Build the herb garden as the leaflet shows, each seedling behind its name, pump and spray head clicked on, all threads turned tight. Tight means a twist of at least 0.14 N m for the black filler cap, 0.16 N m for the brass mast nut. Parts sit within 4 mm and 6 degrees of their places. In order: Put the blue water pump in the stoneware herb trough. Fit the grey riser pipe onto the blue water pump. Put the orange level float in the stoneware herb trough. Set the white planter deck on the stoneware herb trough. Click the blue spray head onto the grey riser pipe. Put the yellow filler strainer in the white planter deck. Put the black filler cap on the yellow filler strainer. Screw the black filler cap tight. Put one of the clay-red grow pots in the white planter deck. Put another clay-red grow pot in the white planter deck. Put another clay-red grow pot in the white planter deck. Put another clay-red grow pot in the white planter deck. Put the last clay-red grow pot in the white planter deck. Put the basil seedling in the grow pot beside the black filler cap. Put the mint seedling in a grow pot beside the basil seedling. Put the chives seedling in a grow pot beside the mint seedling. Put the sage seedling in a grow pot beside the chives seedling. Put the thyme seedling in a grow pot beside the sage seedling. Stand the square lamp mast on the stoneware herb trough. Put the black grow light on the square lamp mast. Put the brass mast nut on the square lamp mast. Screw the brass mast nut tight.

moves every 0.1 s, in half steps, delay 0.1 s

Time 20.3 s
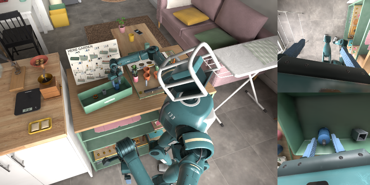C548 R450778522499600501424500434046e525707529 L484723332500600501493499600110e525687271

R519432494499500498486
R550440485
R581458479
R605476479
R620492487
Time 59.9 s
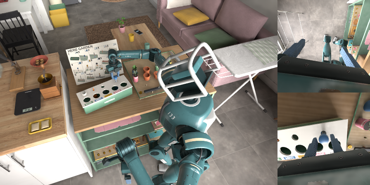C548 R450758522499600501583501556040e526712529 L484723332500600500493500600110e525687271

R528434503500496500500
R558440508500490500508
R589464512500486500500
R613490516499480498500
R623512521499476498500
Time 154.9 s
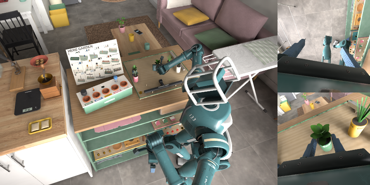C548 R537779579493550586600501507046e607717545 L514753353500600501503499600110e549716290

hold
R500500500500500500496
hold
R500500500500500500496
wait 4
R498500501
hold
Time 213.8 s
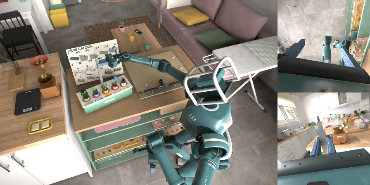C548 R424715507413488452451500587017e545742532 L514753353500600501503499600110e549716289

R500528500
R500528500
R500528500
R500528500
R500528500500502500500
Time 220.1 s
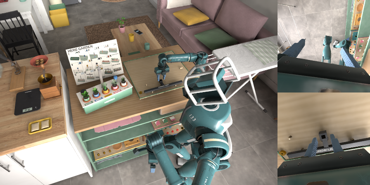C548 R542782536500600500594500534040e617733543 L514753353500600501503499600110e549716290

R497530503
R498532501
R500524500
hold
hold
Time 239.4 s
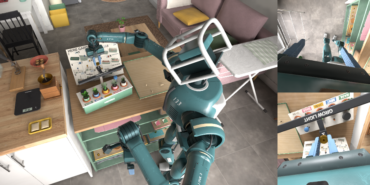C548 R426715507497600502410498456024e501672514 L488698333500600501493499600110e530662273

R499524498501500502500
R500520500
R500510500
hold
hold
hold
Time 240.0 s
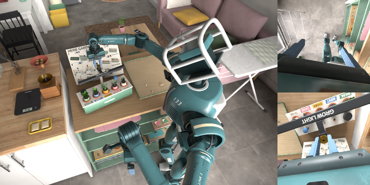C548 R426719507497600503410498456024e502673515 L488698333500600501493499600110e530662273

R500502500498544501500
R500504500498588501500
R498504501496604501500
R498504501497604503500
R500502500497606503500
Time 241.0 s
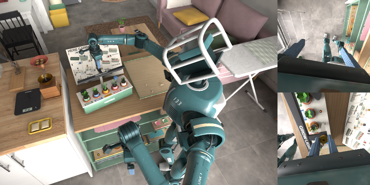C548 R426719507497600503467496594024e502673515 L488698333500600501493499600110e530662273

R500502500497606503500
R500502500496606501500
R500502500496606501500
R499502498496606501500
R499502498496604501500
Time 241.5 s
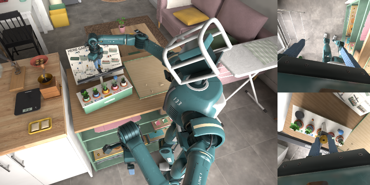C548 R426719507497600503560499580024e502674515 L488698333500600501493499600110e530662273

R499502498496604501500
R500502500497606503500e501496502
R500502500497606503500
R498502501497606503500
R497502499497606503500
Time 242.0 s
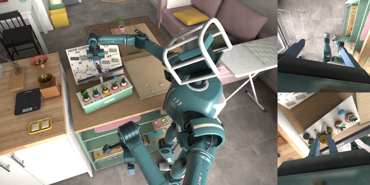C548 R426719507497600503600503494024e502674515 L488698333500600501493499600110e530662273

R497502499497606503500
R500502500497606503500
R500502500497606503500
R498502501499598503512
R498502501498562501500
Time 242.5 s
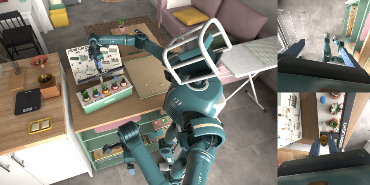C548 R426719507497600503552504415025e502675515 L488698333500600501493499600110e530662273

R500502500498524501500
hold
R500500500500492500500
R500500500502456499500
R500500500502418499500
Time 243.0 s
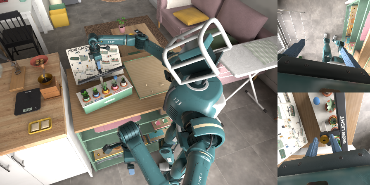C548 R426719507497600502548503412036e502675515 L488698333500600501493499600110e530662273

R500500500502400499500e503492501
R500500500502396499500
R500498500504394499500
R500500500504396499500
R500500500503396497500
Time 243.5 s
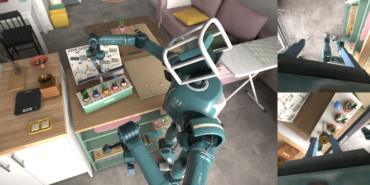C548 R426719507497600502600504496036e502674515 L488698333500600501493499600110e530662273

R500500500501396497500
R500500500502396499500
R500500500502396499500
R500500500502396499500
R500500500502396499500
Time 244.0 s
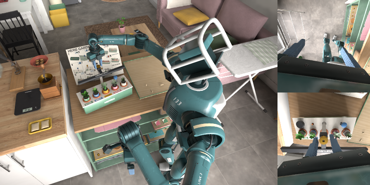C548 R426719507497600502560500580036e502674515 L488698333500600501493499600110e530662273

R500500500504396499500
R500500500504396499500
R500500500501396497500e502492499
R500500500501396497500
R498498501502396499500
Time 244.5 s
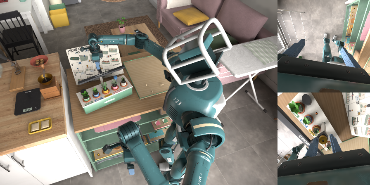C548 R426719507497600502477497597036e502674515 L488698333500600501493499600110e530662273

R500500500502396499500
R500500500502396499500
R500502500504396499500
R500500500504396499500
R500500500501396497500
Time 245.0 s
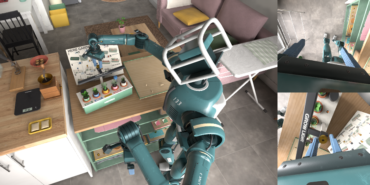C548 R426719507496600503404496527036e502674515 L488698333500600501493499600110e530662273

R500500500501396497500
R500500500502396499500
R500500500502396499500
R500500500504396499500
R500500500504396499500e500490500
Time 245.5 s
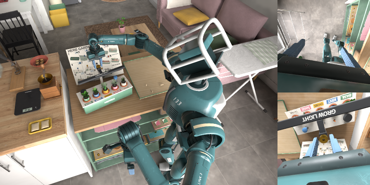C548 R426719507496600502423499436036e502674515 L488698333500600501493499600110e530662273

R500500500501402497500
R500500500501440497500
R500500500500478500500
hold
R500500500500500500464
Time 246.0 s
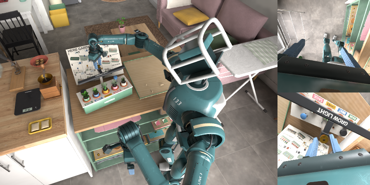C548 R426719507496600502461500408036e502673515 L488698333500600501493499600110e530662273

hold
hold
hold
hold
hold
R500500500498544501500
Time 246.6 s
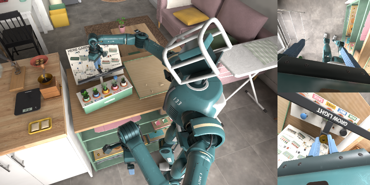C548 R426719507497600502461501408024e502673515 L488698333500600501493499600110e530662273

R500500500498588501500
R500500500498604501500
R500500500497602503500
R500500500497602503500
R499500498497604503500
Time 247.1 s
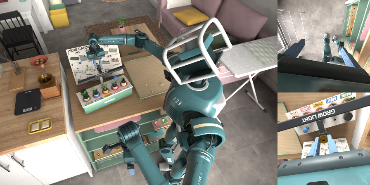C548 R426719507497600503404498473024e502673515 L488698333500600501493499600110e530662273

R499500498497606503500
R497500499497604503500
R498500501497604503500
R498500501499604503500
R500500500499604503500
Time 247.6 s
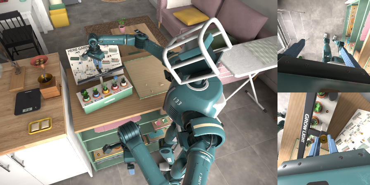C548 R426719507497600503423496564024e502674515 L488698333500600501493499600110e530662273

R500500500499606503500
R500500500497604503500e501496502
R500500500497604503500
R500500500496604501500
R500500500496604501500
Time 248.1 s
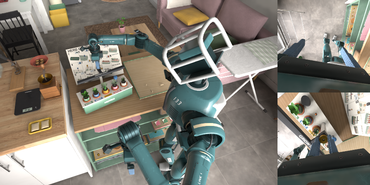C548 R426719507497600503510498599024e502674515 L488698333500600501493499600110e530661273

R499500498496604501500
R499500498496604501500
R499500498497604503500
R500500500497604503500
R500500500497604503500
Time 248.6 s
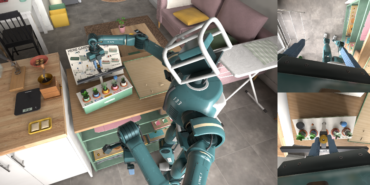C548 R426719507497600503588501548024e502674515 L488698333500600501493499600110e530662273

R500500500497604503500e498494501
R500500500497606503500
R500500500497604503500
R498500501497604503500
R498500501499604503500
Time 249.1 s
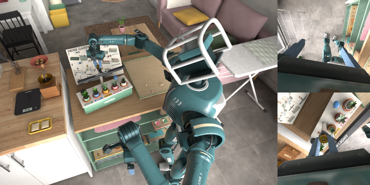C548 R426719507497600502589504455024e502674515 L488698333500600501493499600110e530662273

R499500498498604501500
R500500500499598503512
R500500500499562503500
R500500500498522501500
hold
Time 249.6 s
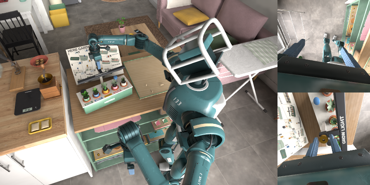C548 R426719507497600502542504410036e502675515 L488698333500600501493499600110e530662273

R500500500500492500500
R500500500500458500500
R500500500502418499500
R500500500503398497500
R500500500503396497500
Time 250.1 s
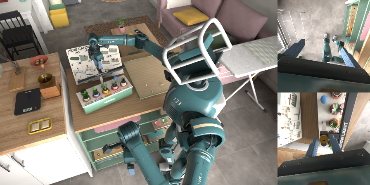C548 R426719507497600502575504434036e502675515 L488698333500600501493499600110e530662273

R500500500502396499500
R500500500502396499500e505494502
R500500500502396499500
R500500500502396499500
R500500500504396499500
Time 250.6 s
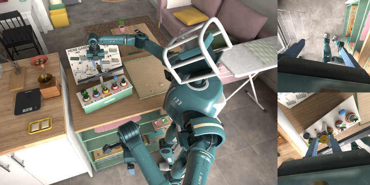C548 R426719507497600502594502533036e502674515 L488698333500600501493499600110e530661273

R500500500504396499500
R500500500501396497500
R500500500501396497500
R500500500502396499500
R500500500502396499500
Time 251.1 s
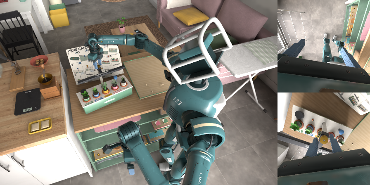C548 R426719507497600502535499594036e502674515 L488698333500600501493499600110e530661273

R500500500504396499500
R500500500504396499500
R500500500501394497500e502492499
R500500500501396497500
R500498500502398499500
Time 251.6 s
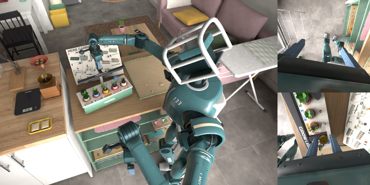C548 R426719507497600502435496576036e502673515 L488698333500600501493499600110e530662273

R500500500502396499500
R500500500502396499500
R500500500504396499500
R500500500504396499500
R500500500501396497500
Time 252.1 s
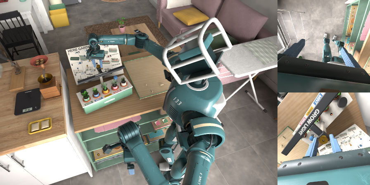C548 R426719507496600503401497490036e502673515 L488698333500600501493499600110e530662273

R500500500501396497500
R500500500502396499500
R500500500504396499500
R500500500504404499500
R500500500501438497500
